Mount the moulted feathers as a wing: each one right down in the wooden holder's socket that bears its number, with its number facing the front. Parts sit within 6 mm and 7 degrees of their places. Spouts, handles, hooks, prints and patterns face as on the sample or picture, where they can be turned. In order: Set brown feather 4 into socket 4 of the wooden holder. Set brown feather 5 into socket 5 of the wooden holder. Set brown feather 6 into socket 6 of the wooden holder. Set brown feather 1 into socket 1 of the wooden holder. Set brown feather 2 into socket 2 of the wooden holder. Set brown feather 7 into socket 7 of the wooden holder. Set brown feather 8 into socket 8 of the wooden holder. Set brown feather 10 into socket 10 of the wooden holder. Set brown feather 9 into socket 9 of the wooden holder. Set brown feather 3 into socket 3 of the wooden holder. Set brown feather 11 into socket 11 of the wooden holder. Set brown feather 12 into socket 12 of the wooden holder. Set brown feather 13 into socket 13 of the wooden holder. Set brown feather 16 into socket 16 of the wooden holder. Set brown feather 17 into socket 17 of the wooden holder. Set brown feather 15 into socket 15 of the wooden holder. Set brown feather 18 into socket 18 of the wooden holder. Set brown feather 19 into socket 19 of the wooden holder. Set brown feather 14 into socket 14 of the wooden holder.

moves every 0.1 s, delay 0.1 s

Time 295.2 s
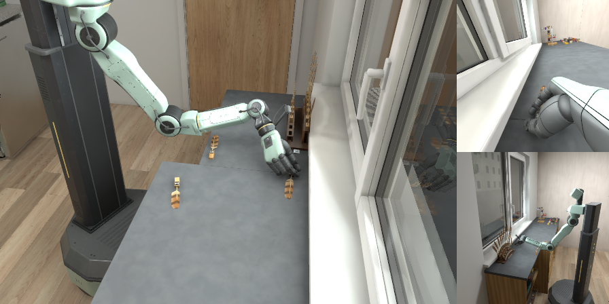C535 R561719530567572481472500404003t521540649i521572650m507552589r487548580e445699579

R483500505
R486500504
R489499503
R495492502
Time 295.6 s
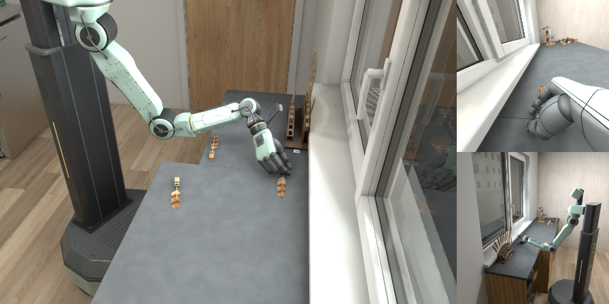C535 R555719531567572481472500404003t519540648i521572650m507552589r487548580e439703580

R501486500
R503488499t501500501
hold
hold
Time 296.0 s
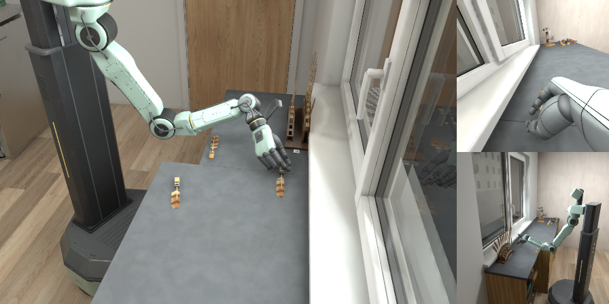C535 R555715531567572481472500404004t519540649i521572650m507552589r487548580e441702580

hold
R499496500499498501500t501499500i500501500
R498493499498496502500t500495500i499505500
R498492498497490504500t500492500i499508500
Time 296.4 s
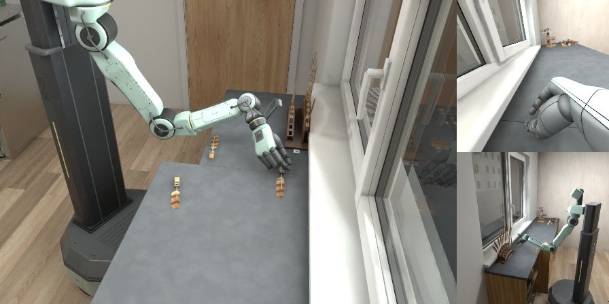C535 R555713531566573482475498403006t519538649i521574650m507552589r487548580e440702580

R499493497496483507500
R499494497495477509500
R498494496495474510500
R498494496494473511500
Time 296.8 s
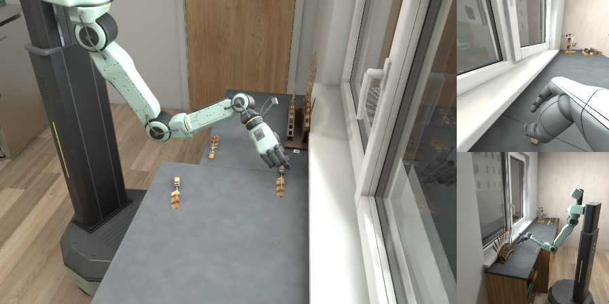C535 R554711531559580497508490401015t519532649i520580650m507552589r487548580e436704576

R498495497494472511500
R498497497494472511500
R498498496493472511500
R498499497493472511500
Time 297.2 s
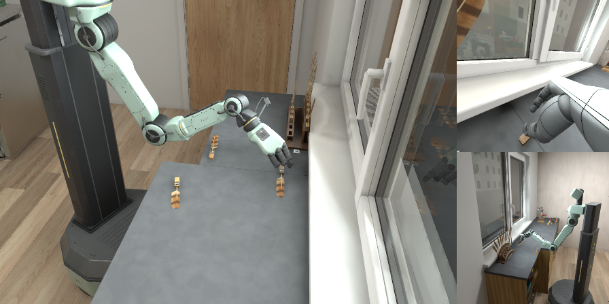C535 R553710530543590510550486414015t519532649i520580650m507552589r487548580e436703570

R499501497494471512500
R499503498494470512500
R500504498493469512500
R500505498493470513500
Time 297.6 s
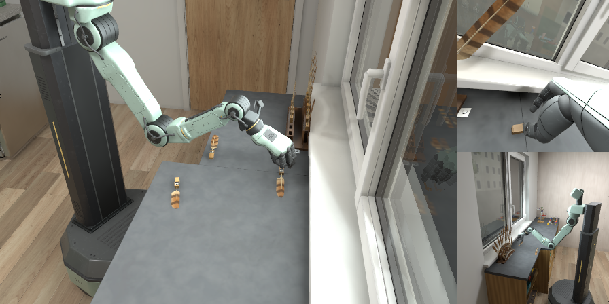C535 R551711529520597515584491447015t519532649i520580650m507552589r487548580e442699562

R500505499494474511500
R500505500495479508500
R499505500497486506500
R499505499499493503500
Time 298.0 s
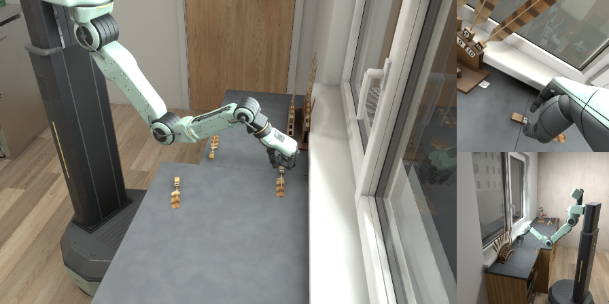C535 R551713529502599511597500477015t519532649i520580650m507552589r487548580e448693557

R500504499
R500501500500499500500
hold
R500500500
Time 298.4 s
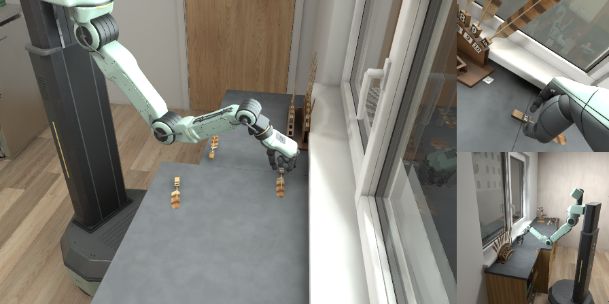C535 R550714528501599511598501479015t519532649i520580650m507552589r487548580e448693557

R500501500t500504500i500498500
R501507500t500507500i500494500
R501513499
R500512500t501506500i501494500
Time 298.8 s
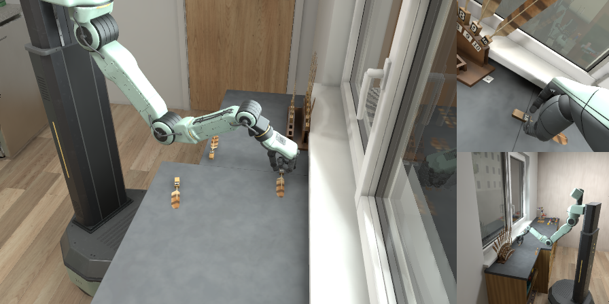C535 R551718528501599511598501479006t519538649i521575650m507552589r487548580e448693557

R500506500t500505500i501494500
Rt500505500i501494500
Rt500502499i500497499
R500503500t501507497i501492497m500500498r500500498
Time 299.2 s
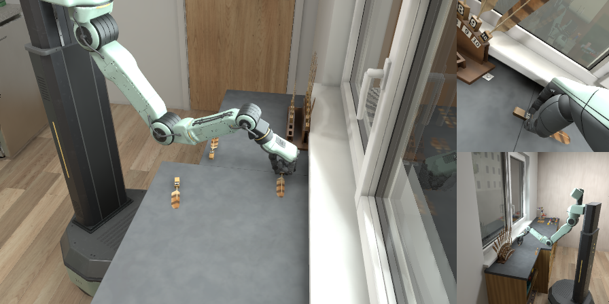C535 R551718528502599511598501479003t519540649i521572651m507552589r487548580e447694557

Rt501512496i502488496m501500496r500500496
Rt501513496i502487496
R499502500501500500500m500500496r500500496
R498500499509500500500i502487496m500500496r500500497
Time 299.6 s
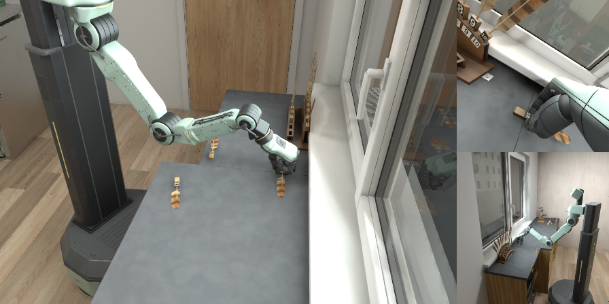C535 R551718528502599511598500479001t519542648i521572650m508552585r487548575e447694557

R498499497518500499500m500500496r500500497
R499499494522500498500m500500496r500501497
R500500494523500498500
R500501495522500498500m500500496r500501497
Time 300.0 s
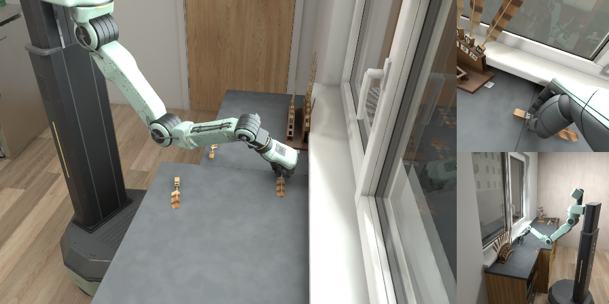C535 R551718528503592540598505480001t519542648i521571650m508553580r487549571e447690549

R500500496521501497500
R499495498513501498500m500501497r500501497
R499488502504500499500
R500480512496497496500
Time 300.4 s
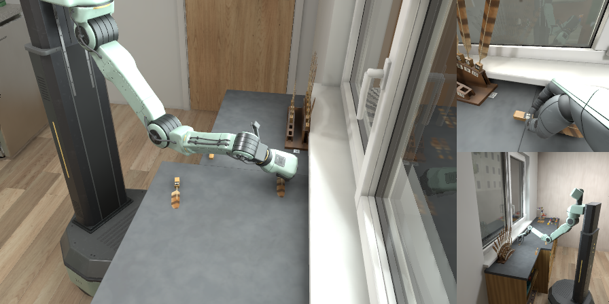C535 R551715528506582557598506481002t519542648i521571650m508553576r487550568e447688544

R501476521491494491500t502512497r500501499
R501476529486490485500
R500479535481487479500
R499482538478484476500
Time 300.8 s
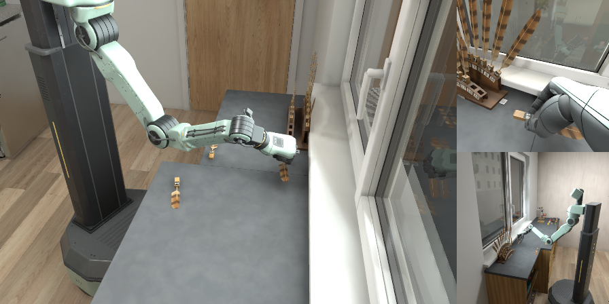C535 R551706539518589541598482496002t519542649i521571650m508554576r487551567e443695553

R499485537477484476500
R499487535477484475500
R499490535477483475500
R499491535477483475500
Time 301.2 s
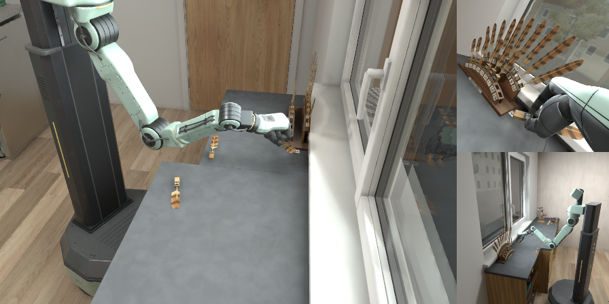C535 R552699554545588516582452531002t519542649i521571650m508554576r487551567e434703563

R499492534478484475500
R500493533478484476500
R501494532479484477500
R503494532480485477500
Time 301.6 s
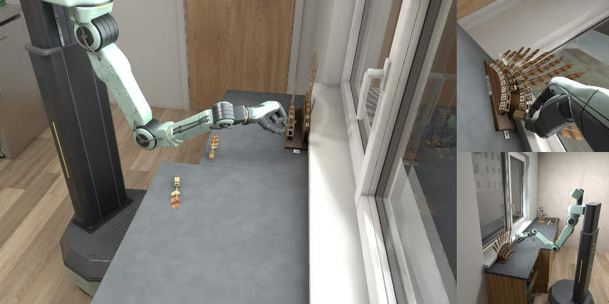C535 R553695570575566502546445569002t519542649i521571650m508554576r487551567e427708570

R505496534480486478500t503512496
R509501532483488481500
R513506527487491486500
R515509517492494492500
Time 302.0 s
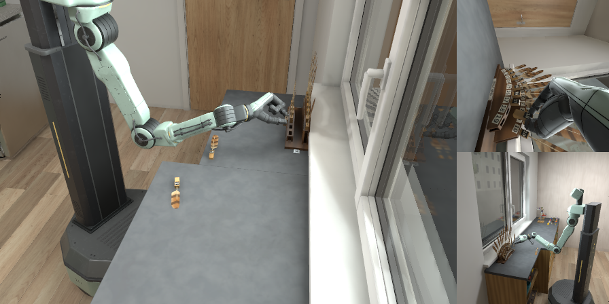C535 R557694582588547502522454586002t520542648i521571650m508554576r487551567e425709574

R513509508
R507506503
R502502500500500500500
hold
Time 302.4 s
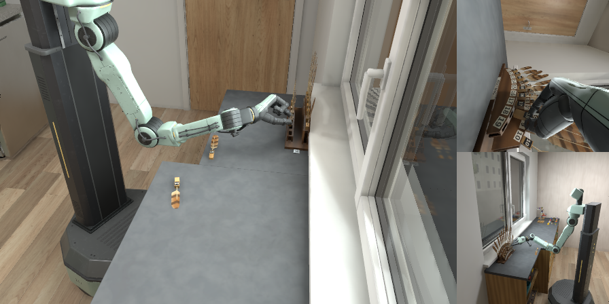C535 R561697584590544503519456588002t520542648i521571650m508554576r487551567e427708574

R500500500
hold
R500501499499498497500
R499502496498496493500
R499503496498496494500
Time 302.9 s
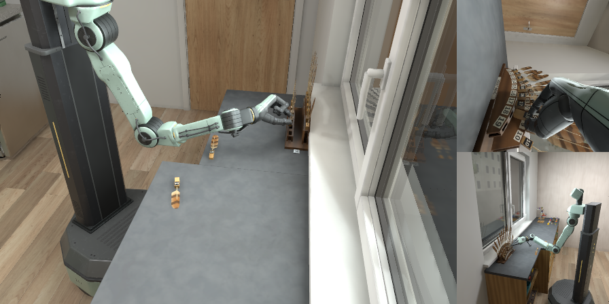C535 R561697584591541504516456589002t520542648i521571650m508554576r487551567e427708574

R500504500
R501506503
R500508504
R500506502
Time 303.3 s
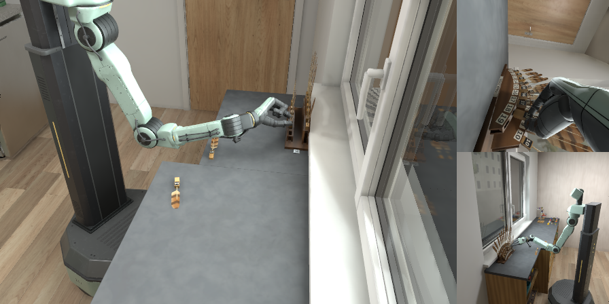C535 R561699584592538506512457589002t520542648i521571650m508554576r487551567e427708574

hold
hold
R500502501
R500504502t502513496i502486495
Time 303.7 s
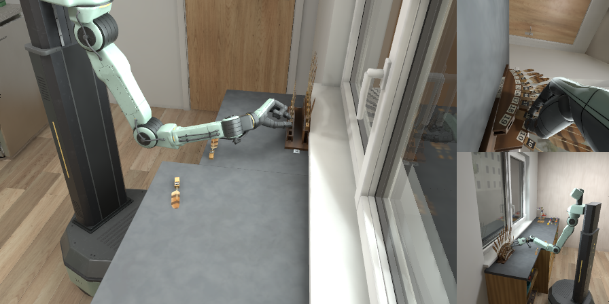C535 R561700584592538506512457589002t520542648i521571650m508554576r487551567e427708574

R500506502
R501508502499500501500
R501510503498500502500
R501511504498499502500
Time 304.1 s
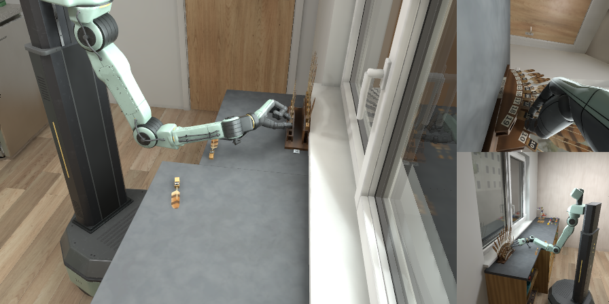C535 R562702585592538506512458590002t520542648i521571650m508554576r487551567e427708574

R501509503
hold
hold
R500505501t502506498i501493498
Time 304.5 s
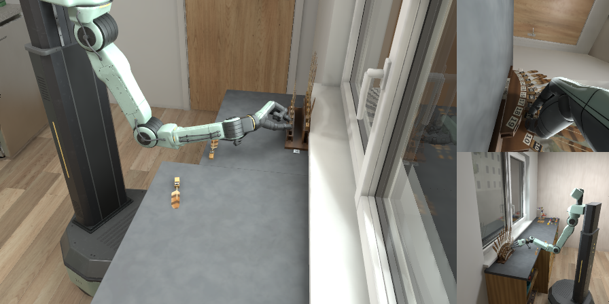C535 R562704586592539506512459590001t519542648i521572650m508554576r487551567e427708574

R499505500t501500500i500499500
R497504500t500499500i500501500
R495502499500500501500t500499500
R491499498t500499500i500500499
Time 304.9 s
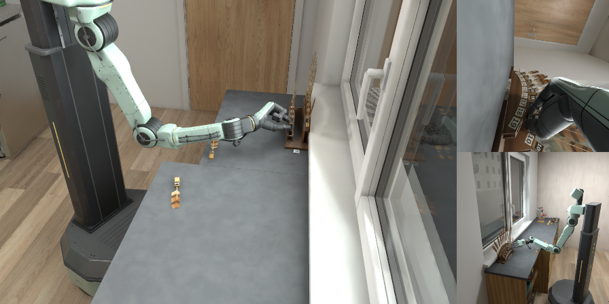C535 R560705586591540506512459590004t519541648i521574650m508554576r487551567e426709574

R486497497t500498500
R477497496500503502500t500495500i499504500m500500502r500499502
R468498494501507504500t500492500i499507500r500498506
R463498492503512507500t501493500m500499508r500499506
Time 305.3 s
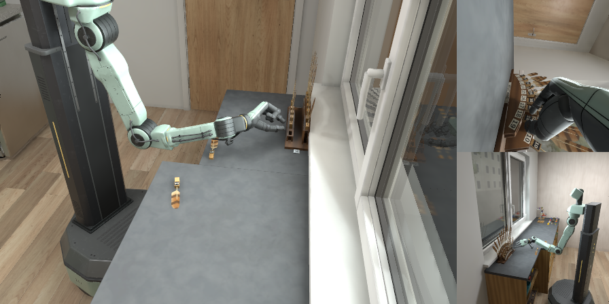C535 R551704584590543502518459589010t519536648i521577650m508554577r487550570e416712576

R461498491505518510500m500499505r500499507
R465498491505520510500m500497506r500499506
R469499492505520510500m500498505r500499505
R472500492505519511500
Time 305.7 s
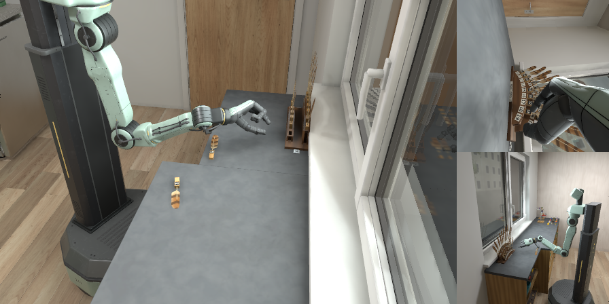C535 R535704579580557481548458577014t519532648i520581650m508550585r487548578e399715582

R473500492505519511500
R475499492505519510500m500501502r500500501
R475500492504520511500
R473501491505521512500m500501501
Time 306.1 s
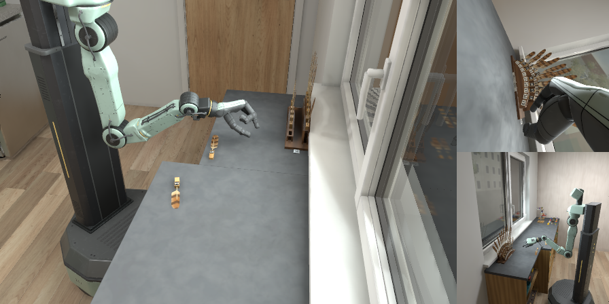C535 R522705574562570465574463556015t519532648i520581650m508551588r487548580e392715584

R473501490505522512500m499501501
R469501488506524514500m499501501
R464502486507527516500
R462504485507528516500m500501501
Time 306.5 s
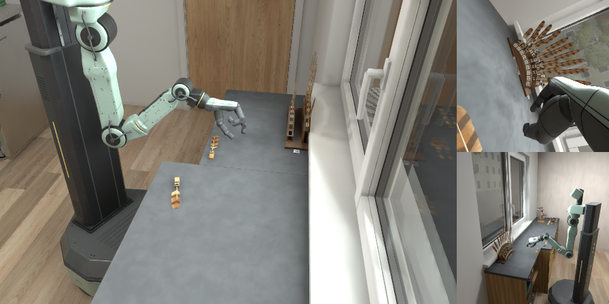C535 R507706568532584456595476522015t519532648i520581650m508552589r487548580e393715584

R461506484506526515500
R465510486505521513500
R471514489504515510500
R481515493502509507500
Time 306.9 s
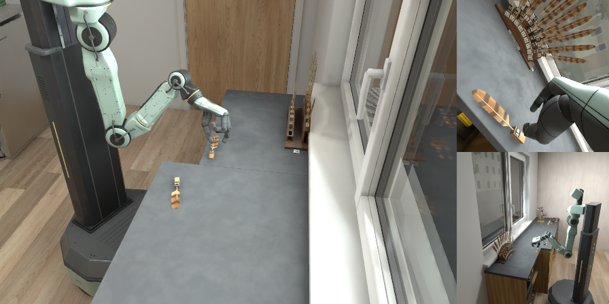C535 R490710562502591458599492489016t519532648i520581650m508552590r487548580e394715584

R491515496
R497511499500501502500
hold
hold
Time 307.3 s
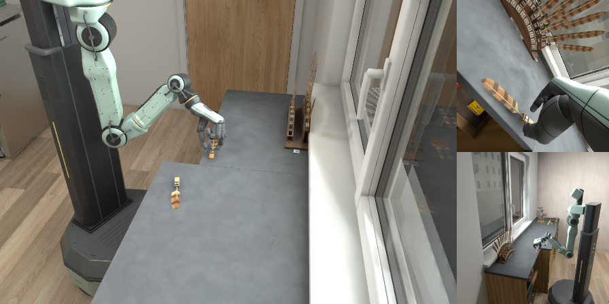C535 R487714561498591458599496485016t519532648i520581650m508552590r487548580e391715584

R500501500t500499500i500501500
R500508500t500503500i500497500
R499514500499501500500i500496500
R499512500t500503500i500496500
R500506500t500503500i500496500
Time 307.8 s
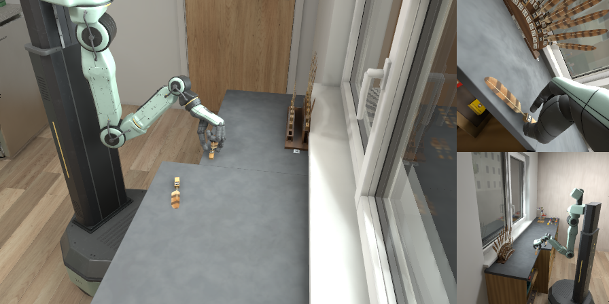C535 R487718561497590457599496484012t519534648i520578650m508552590r487548580e388715584

Ri500496500
Rt501503500i501495500
R501503499t501504500i501495500
Ri500495500
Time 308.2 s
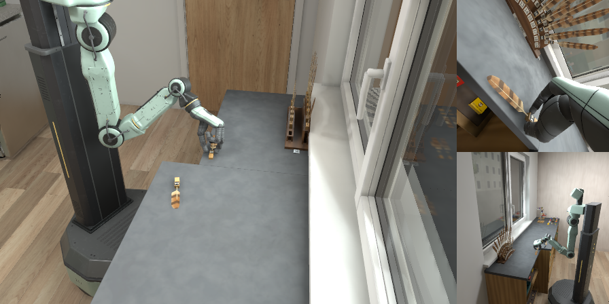C535 R487718561497590457599496484009t518535648i521573650m508552590r487548580e388715584

Rt501505500i500495500
Rt501505500i500495500
R500501499t502506500i501494500
R500497499t502505499i501496499
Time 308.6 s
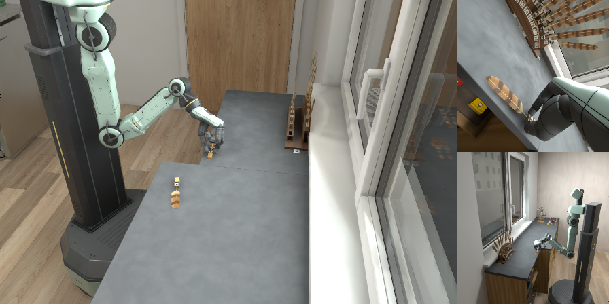C535 R487718561497590457599496484004t518537649i521569651m508552590r487548580e388715584

R501492500t502511497i502489496m500500497r500500497
R503487501501500499500t502516494i503484493m500499496r500500496
R511481502504504497500t501510497i501490496m500500496
R520478503508508495500t501508498i501493497m500500496r500500497
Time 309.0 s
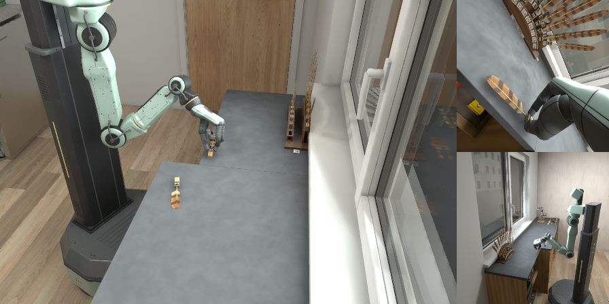C535 R488714561498591459599495484003t519538648i522567650m508552587r487548576e394715584

R528480503513514491500m500500496r500500497
R532484503518520487500m500500496r500500497
R533487503520523484500t501509498i501491498m500500496r500501497
R532489503521524483500t502511497i502489497m500500496r500501497
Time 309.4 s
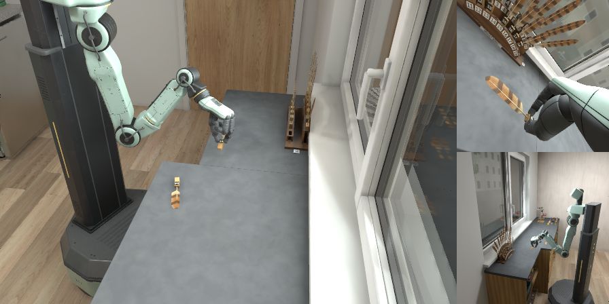C535 R501706564505598480590486458003t518538649i522568650m508552582r487549573e409714584

R530491503522525482500t502513497i502487496m500500496r500501497
R528492503522525482500t502514496i502486495r500501497
R527493503522525483500t502516495i502484494m500501498
R527494504522525483500t503518494i503483493r500501498
